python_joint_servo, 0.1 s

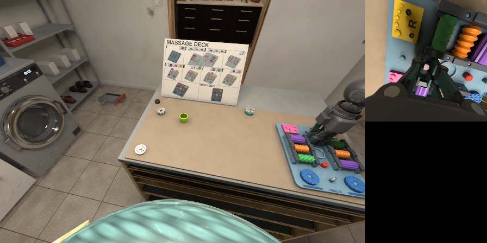R joints 121 63 57 115 -80 -79 -53, 654 -351 44, 0 0 -100, -99 -17 0, 14. Torso joints 531. Camera 125 27 540, 65 23 -73, 34 -94 0
arm.servo_j([2.109, 1.106, 0.989, 2.011, -1.397, -1.386, -0.919])
arm.gripper.move(0.014)
torso.move(0.531)

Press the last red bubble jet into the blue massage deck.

arm.servo_j([2.104, 1.105, 0.983, 2.011, -1.404, -1.378, -0.919])
arm.gripper.move(0.009)
